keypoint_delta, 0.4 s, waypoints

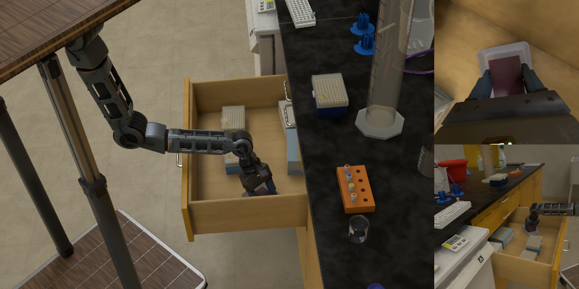R 21 1554 1233, 30 89 -35, -76 0 -65, 63. Camera 2118, -7 72 69, 100 9 0

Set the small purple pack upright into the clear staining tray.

R499503500511500511489500491
